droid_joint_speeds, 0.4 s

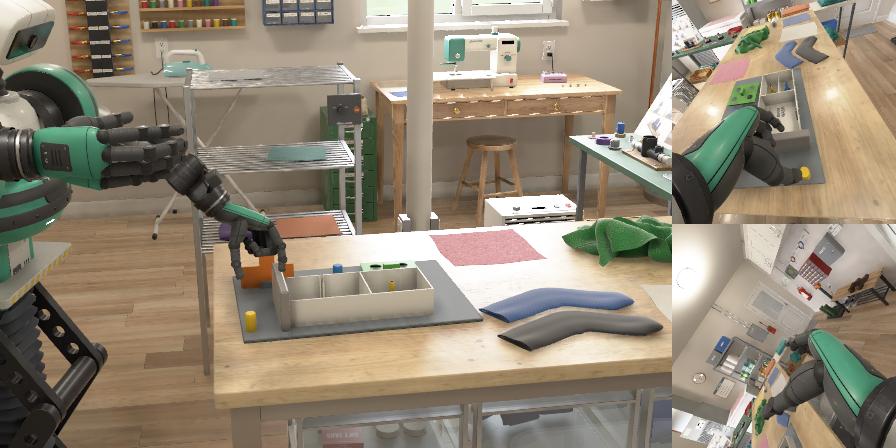R joints 3 36 49 140 -111 66 -87, 393 -344 490, 67 74 7, 74 -67 -5, 96, tips 15 -12 123, 21 106 124, 4 106 125, -13 107 122, -28 104 102. L joints 44 53 -61 132 23 -86 107, 432 122 123, 19 -33 -93, -85 -52 1, 46, tips 15 -5 125, 15 -87 125, 6 -43 74, -10 -40 66, -22 -39 60. Torso joints 370. Base. Camera 735 -1391 713, -10 94 -31, 99 10 -2

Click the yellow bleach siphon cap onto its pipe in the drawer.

[0.00, 0.00, 0.00, 0.00, 0.00, 0.00, 0.00, 0.00, 0.000, 0.000, 0.000, 0.000, 0.000, 0.000, 0.000, 0.000, 0.000, 0.000, 0.000, 0.000, 0.000, 0.000, 0.000, -0.17, -0.03, -0.23, -0.05, -0.34, 0.12, 0.18, 0.76, 0.000, -0.033, 0.000, 0.000, 0.023, 0.000, 0.000, 0.000, 0.000, 0.000, 0.000, 0.000, 0.000, 0.000, 0.000, 0.000, 0.000, 0.000, 0.000]
